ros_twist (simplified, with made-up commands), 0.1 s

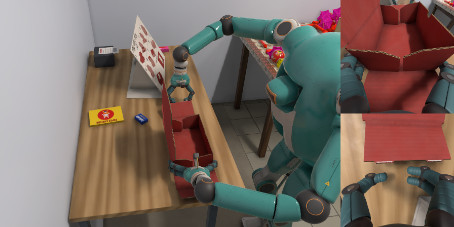R 475 -306 22, 3 20 -98, 100 5 5, 38, tips 0 -28 130, 12 27 130, -12 27 130. L 496 96 31, 2 -89 -45, -100 0 -4, 126, tips 0 93 133, 12 -78 142, -12 -76 145. Base. Camera 674 890 915, -10 -78 -62, -99 13 0

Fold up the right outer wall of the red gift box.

right_twist: {linear: {x: 0.000, y: 0.005, z: -0.050}, angular: {x: -0.10, y: 0.01, z: 0.01}}
right_gripper: {position: 0.038}
right_thumb: {thumb_x: 0.000, thumb_y: 0.000, thumb_z: 0.000}
right_index: {index_x: 0.000, index_y: 0.000, index_z: 0.000}
right_middle: {middle_x: 0.000, middle_y: 0.000, middle_z: 0.000}
left_twist: {linear: {x: 0.000, y: 0.000, z: 0.000}, angular: {x: 0.00, y: 0.00, z: 0.00}}
left_gripper: {position: 0.126}
left_thumb: {thumb_x: 0.000, thumb_y: 0.000, thumb_z: 0.000}
left_index: {index_x: 0.000, index_y: 0.000, index_z: 0.000}
left_middle: {middle_x: 0.000, middle_y: 0.000, middle_z: 0.000}
cmd_vel: {linear: {x: 0.000, y: 0.000}, angular: {z: 0.00}}
